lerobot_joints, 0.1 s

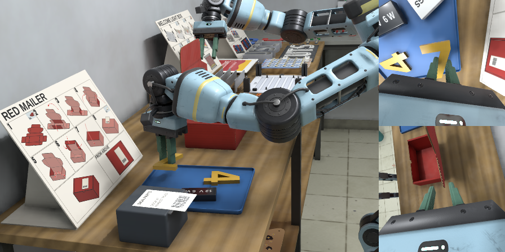R joints 104 25 -45 54 89 -100 -63, 651 -189 226, -2 58 -82, 100 2 -1, 34. L joints 85 31 -39 66 50 -105 -95, 623 342 58, 1 0 -100, 93 -37 1, 18. Torso joints 408. Base. Camera 179 1463 541, 30 -90 -31, -95 -30 -6
{"right_j1.pos": 103.7, "right_j2.pos": 24.8, "right_j3.pos": -44.8, "right_j4.pos": 54.2, "right_j5.pos": 89.4, "right_j6.pos": -100.2, "right_j7.pos": -63.4, "right_grip.pos": 31, "left_j1.pos": 84.6, "left_j2.pos": 31.1, "left_j3.pos": -39.1, "left_j4.pos": 66.1, "left_j5.pos": 50.5, "left_j6.pos": -104.7, "left_j7.pos": -94.8, "left_grip.pos": 17, "t1.pos": 408.1, "forward.pos": 0.0, "left.pos": 0.0, "turn_left.pos": 0.0}

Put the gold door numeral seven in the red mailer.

{"right_j1.pos": 103.7, "right_j2.pos": 24.7, "right_j3.pos": -44.8, "right_j4.pos": 54.1, "right_j5.pos": 89.4, "right_j6.pos": -100.2, "right_j7.pos": -63.4, "right_grip.pos": 31, "left_j1.pos": 82.5, "left_j2.pos": 30.0, "left_j3.pos": -37.2, "left_j4.pos": 78.5, "left_j5.pos": 51.7, "left_j6.pos": -112.7, "left_j7.pos": -70.9, "left_grip.pos": 7, "t1.pos": 407.9, "forward.pos": -0.1, "left.pos": -0.2, "turn_left.pos": 0.0}
